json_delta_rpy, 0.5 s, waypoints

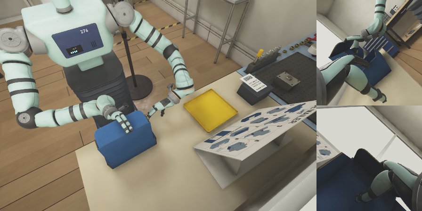R 579 22 953, 93 15 -34, 33 5 94, 73, tips 12 -1 105, 18 86 105, 3 83 105. L 509 159 842, 7 -46 -89, -10 88 -46, 81, tips 13 10 103, 18 -82 106, 4 -90 105. Base. Camera 859 9 1463, -52 26 -81, 49 87 -4

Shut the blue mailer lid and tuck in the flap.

{"right": {"position": {"x": -32.2, "y": 10.1, "z": 75.3}, "rotation": {"roll": -5.8, "pitch": 31.0, "yaw": -2.1}, "grip": 0.53, "thumb": {"thumb_x": 1.0, "thumb_y": 23.2, "thumb_z": -1.1}, "index": {"index_x": -1.0, "index_y": -13.4, "index_z": 2.1}, "middle": {"middle_x": 0.0, "middle_y": -11.2, "middle_z": 0.0}}, "left": {"position": {"x": -0.1, "y": 0.7, "z": -11.6}, "rotation": {"roll": 2.8, "pitch": 0.8, "yaw": 0.0}, "grip": 0.87, "thumb": {"thumb_x": 0.1, "thumb_y": 0.0, "thumb_z": 0.6}, "index": {"index_x": -0.1, "index_y": -7.0, "index_z": -1.9}, "middle": {"middle_x": 0.7, "middle_y": 23.2, "middle_z": 1.0}}, "base": {"forward": 0.0, "left": -0.2, "turn_left": 0.0}}
